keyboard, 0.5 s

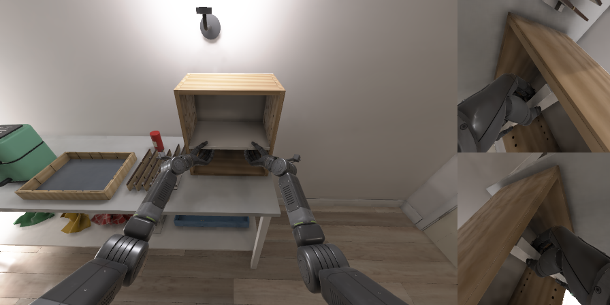R 114 470 645, -45 -32 83, -15 95 28, 11, tips 16 36 123, 22 62 125, 5 63 125, -13 61 122, -28 59 109. L -107 470 650, 50 -32 81, -16 -95 -28, 11, tips 15 -35 123, 21 -61 125, 4 -62 125, -13 -60 122, -28 -57 110. Base. Head 0 38. Camera 639, 0 62 78, 100 0 0

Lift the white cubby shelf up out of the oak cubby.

R> a2 r15 s89 x11 thumb -1 -1 0 middle -1 -1 -1 ring 0 -1 -1 L> a2 r17 s88 x11
